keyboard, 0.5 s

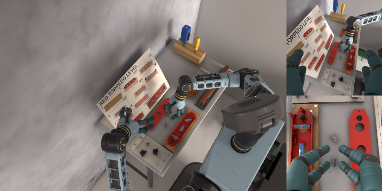R 112 1349 613, -27 90 -35, -79 0 62, 15, tips 19 -16 131, 19 16 131, -19 16 131, -19 -16 131. L -57 1024 456, 32 63 70, 93 -9 -35, 112, tips 19 66 131, 19 -66 131, -19 -66 131, -19 66 131. Base. Camera 2204, -3 88 48, 100 3 0

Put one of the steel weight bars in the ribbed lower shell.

R> f13 s1
